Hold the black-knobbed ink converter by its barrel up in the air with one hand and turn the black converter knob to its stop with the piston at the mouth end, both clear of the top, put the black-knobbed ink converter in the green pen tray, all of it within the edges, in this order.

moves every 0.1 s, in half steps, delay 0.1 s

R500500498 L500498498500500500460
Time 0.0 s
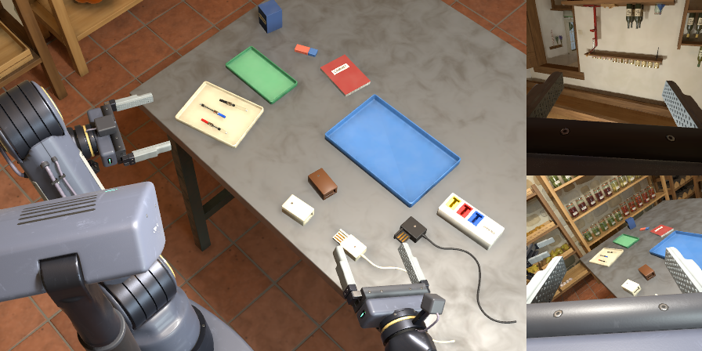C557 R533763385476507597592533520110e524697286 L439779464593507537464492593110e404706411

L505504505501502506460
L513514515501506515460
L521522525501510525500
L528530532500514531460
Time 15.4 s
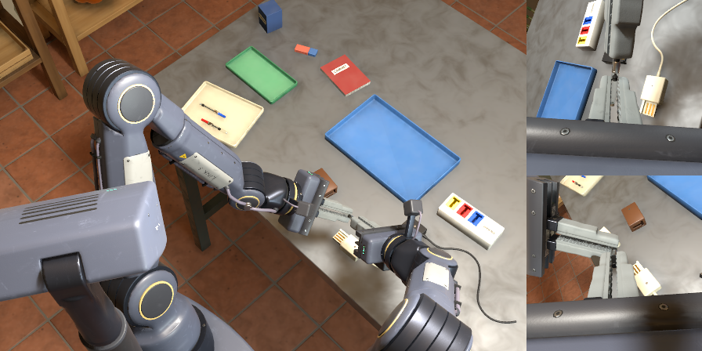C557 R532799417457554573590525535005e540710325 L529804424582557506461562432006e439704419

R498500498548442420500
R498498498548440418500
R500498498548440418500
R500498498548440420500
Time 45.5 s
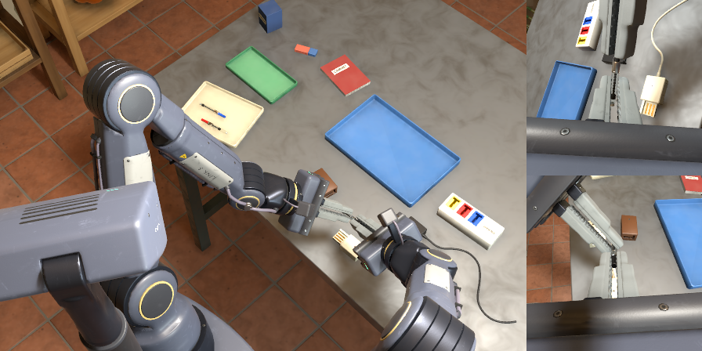C557 R532799417458553573575475561006e541710324 L529804424582557506461562432006e439704419

R498498498546442418500
R500500500548440420500
R500498500548440420500
R500498498548442420500
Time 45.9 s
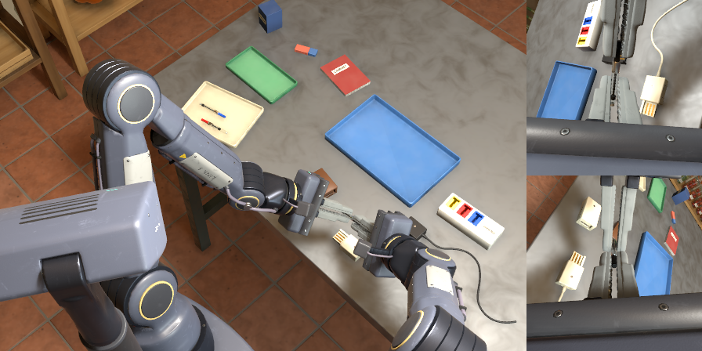C557 R532799417458553573516425564006e544711322 L529804424582557506461562432006e439705419

R498498498548442418500
R498500498548442418500e516508491
R498500498548440418500
R498498498546440418500
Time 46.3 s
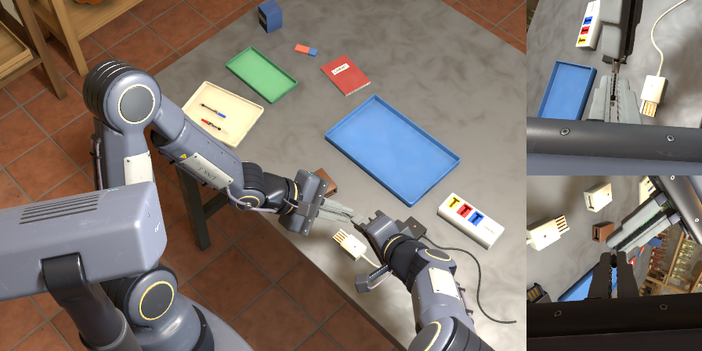C557 R532799417458553574448419529006e548713319 L529804424582557506461562432006e439704419

R500498498546440418500
R498498498548442420500
R498500498548442418500
R498498498548440418500
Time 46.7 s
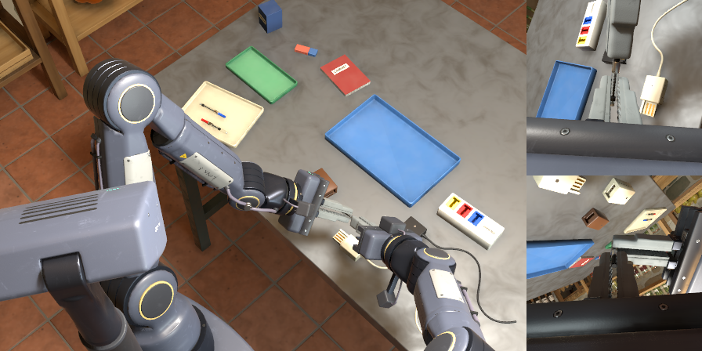C557 R532799417458553573411461477006e552715316 L529804424582557506461562432006e439704419

R500498498545444424500
R500498500539452433500
R500500498532462447500
R498498498523470458500e509510494
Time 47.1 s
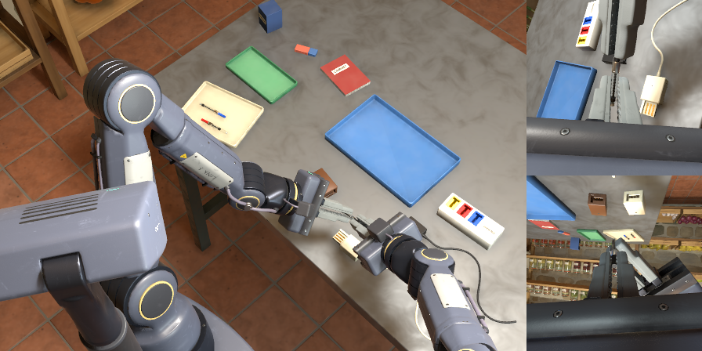C557 R532799417458553573423522440006e557719313 L529804424582557506461562432006e439704419

R498498498516482473500
R498498500
R498498500502498498500
hold
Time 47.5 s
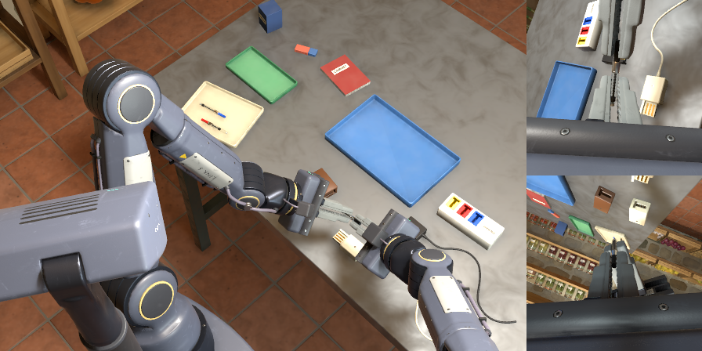C557 R532799417458553574439544434006e559721311 L529804424582557506461562432006e439704419

hold
R498498498500500500512
hold
hold
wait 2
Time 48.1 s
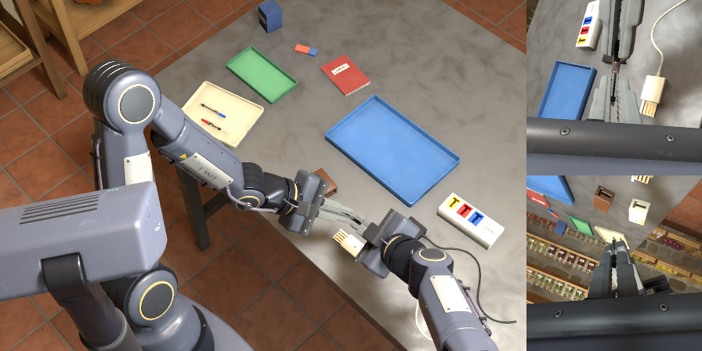C557 R532799417458553573440544433006e559721311 L529804424582557506461562432006e439704419

hold
R504492489
R514478470
R518474465
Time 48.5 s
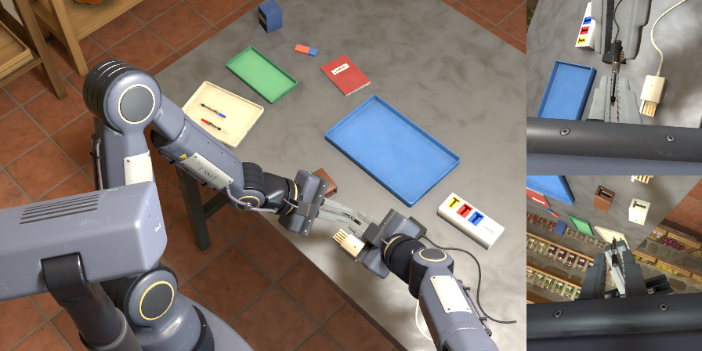C557 R533799417458553573440544433018e559721311 L529804424582557506461562432006e439704419

R511486478 Le494504509
Le488508516
Le486512519
R500496492 L497500503
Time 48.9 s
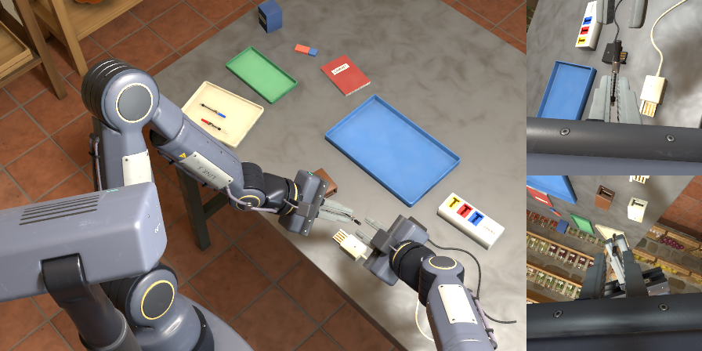C557 R535796412458553573440544433018e557718306 L529804424582557506461562432006e438705421

R510484463e483480472 L487510524500500502500
R521470431 L476522548499498506500
R523468409 L465524576498492512500
R520474404 L461520596496486518500e448526532
